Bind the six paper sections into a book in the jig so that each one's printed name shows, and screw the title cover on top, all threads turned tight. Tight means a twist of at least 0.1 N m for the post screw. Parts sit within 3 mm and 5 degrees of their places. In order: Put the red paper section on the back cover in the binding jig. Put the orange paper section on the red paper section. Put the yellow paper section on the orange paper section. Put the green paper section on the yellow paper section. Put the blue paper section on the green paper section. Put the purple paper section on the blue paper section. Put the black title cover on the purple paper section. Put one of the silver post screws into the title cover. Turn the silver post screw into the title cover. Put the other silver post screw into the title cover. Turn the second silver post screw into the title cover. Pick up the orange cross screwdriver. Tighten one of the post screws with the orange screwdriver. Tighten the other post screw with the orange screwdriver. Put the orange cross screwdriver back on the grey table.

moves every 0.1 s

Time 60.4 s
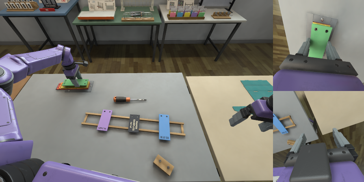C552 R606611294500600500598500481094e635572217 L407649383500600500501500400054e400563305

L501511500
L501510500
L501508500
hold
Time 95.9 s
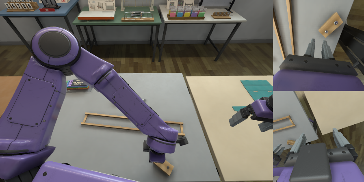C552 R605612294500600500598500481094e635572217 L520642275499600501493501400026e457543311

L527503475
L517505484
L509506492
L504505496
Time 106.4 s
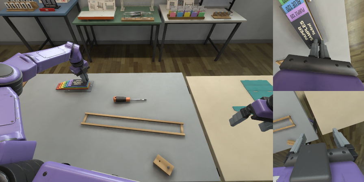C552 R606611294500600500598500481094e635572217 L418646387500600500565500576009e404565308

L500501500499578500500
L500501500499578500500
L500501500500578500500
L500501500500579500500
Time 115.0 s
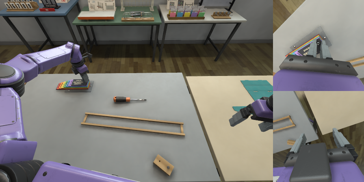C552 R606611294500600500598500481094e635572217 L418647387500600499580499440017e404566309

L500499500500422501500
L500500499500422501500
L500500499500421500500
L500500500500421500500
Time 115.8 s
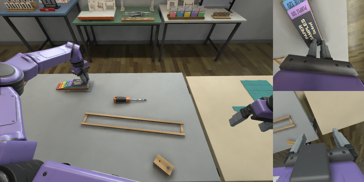C552 R606611294500600500598500481094e635572217 L418647387500600500542500591017e404565309

L500500500500422501500
L500500499500421500500
L500500499500421500500
L500500499500425500500
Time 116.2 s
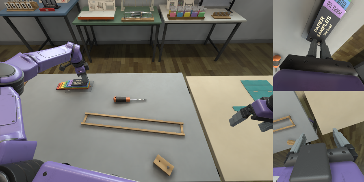C552 R606611294500600500598500481094e635572217 L418647387500600500455500589017e404565309

L500500500500447500500
L500499500500471500483
hold
hold
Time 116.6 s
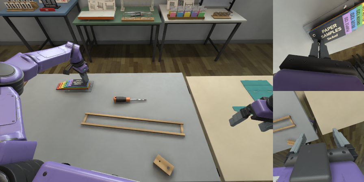C552 R606611294500600500598500481094e635572217 L418647387500600500419500559009e405565309

hold
L501500500500504500500
L501500500500525500500
L501500500500549500500
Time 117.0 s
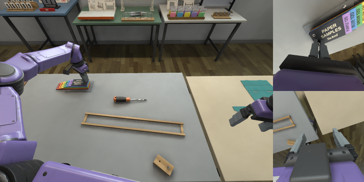C552 R606611294500600500598500481094e635572217 L418647387500600500423500564009e405565309

L501500499500568500500
L501500499500576500500
L501500499500579499500
L502500499500580499500
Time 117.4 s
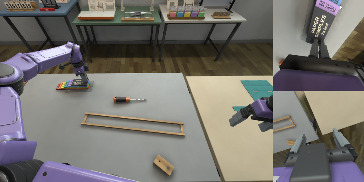C552 R606611294500600500598500481094e635572217 L418647387499600500492500600009e404565308

L502500499500580499500
L502500499500579500500
L502500499500579500500
L502500499499579500500
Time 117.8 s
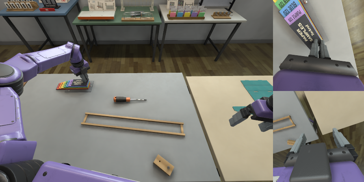C552 R606611294500600500598500481094e636572217 L418647387500600500573500569009e404565308

L501500499499580500500
L501500499499580500500
L501500499499579500500
L501500499500579499500
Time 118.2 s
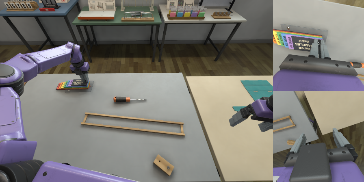C552 R606611294500600500598500481094e635572217 L418647387499600500599501485009e404566308

L501500499499578499500
L501500499499579499500
L501500499499578500500
L501500499500578500500
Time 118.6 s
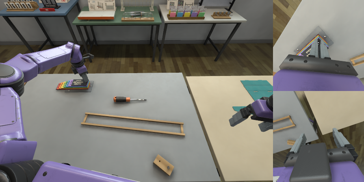C552 R606611294500600500598500481094e635572217 L418647387500600500550500414009e404566309

L501500499500578499500
L501500499499579499500
L501500500499579499500
L501500500499575500500
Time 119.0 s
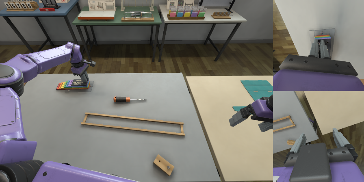C552 R606611294500600500598500481094e635572217 L418647387500600500464500407009e404566308

L501500500500554500500
hold
hold
hold
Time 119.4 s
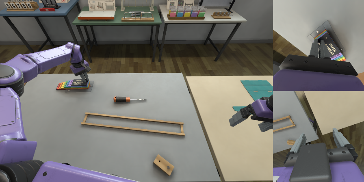C552 R606611294500600500598500481094e635572217 L418647387500600500425500433009e404566309

hold
L501500500500475500510
L501500500500450500507
L501500500500429500500
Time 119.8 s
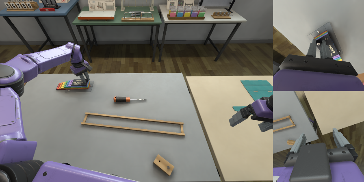C552 R606611294500600500598500481094e635572217 L419647387500600500441500420016e404566309

L500500500500423500500
L500499500500422500500
L499499500501422500500
L500499500501422500500
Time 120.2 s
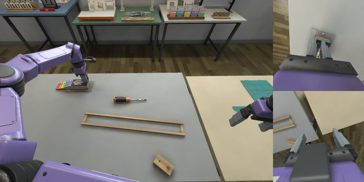C552 R606611294500600500598500481094e635572217 L419647387500600499524499403016e404566309

L500500500501422501500
L500500500500421500500e503496501
L500500500500421500500
L500500500500421500500
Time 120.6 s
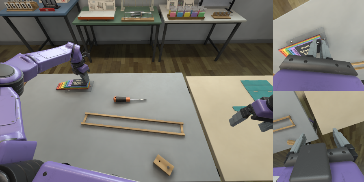C552 R606611294500600500598500481094e635572217 L419647387500600500591500459016e404565309

L500500500500422500500
L500500500500422500500
L500499500500422500500
L500499500500422500500
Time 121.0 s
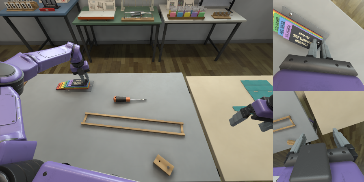C552 R606611294500600500598500481094e635572217 L419647387500600500589500545016e404565309

L500499500500421501500
L500500500500421501500
L500500500500421500500
L500500500500422500500
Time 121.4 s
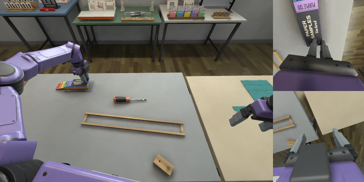C552 R606611294500600500598500481094e635572217 L419647387500600500520500598016e405565309

L500500500500422500500
L500500500500422500500
L500500500500426500500
L500500500500446500500
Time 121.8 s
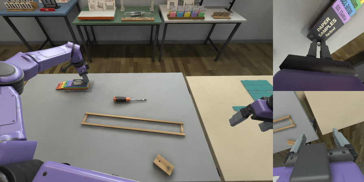C552 R606611294500600500598500481094e635572217 L419647387500600500437500578016e405564309

L499500500500470500483
hold
hold
hold
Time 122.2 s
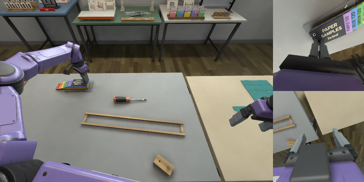C552 R606611294500600500598500481094e635572217 L419647387500600500419500559009e405564309

L501500499500505500500
L501500499500525500500
L500500499500549500500
L500500499500568500500
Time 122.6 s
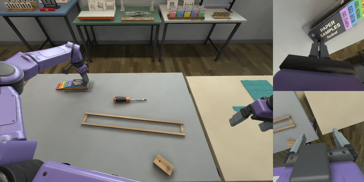C552 R606611294500600500598500481094e635572217 L419647387500600500434500575009e405564309

L500500499500576500500
L500500500500578500500
L500500500500578500500
L500500500500578500500
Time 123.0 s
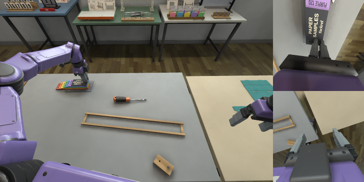C552 R606611294500600500598500481094e635572217 L419647387500600500515500599009e404565309

L500500501500578500500
L500500501500579500500
L500500501500579500500
L500500500500579500500
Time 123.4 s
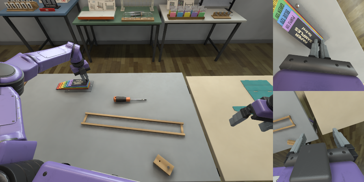C552 R606611294500600500598500481094e635572217 L419647387500600500587500550009e404565309

L501500500500578500500
L501500500500578500500
L501500500500579500500
L502500500500579499500
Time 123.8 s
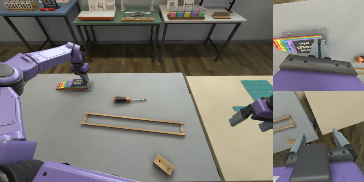C552 R606611294500600500598500481094e636572217 L418647387499600500593501464009e404565309

L502500500499579499500
L502500500499578499500
L503500500499578500500
L503500500500578499500
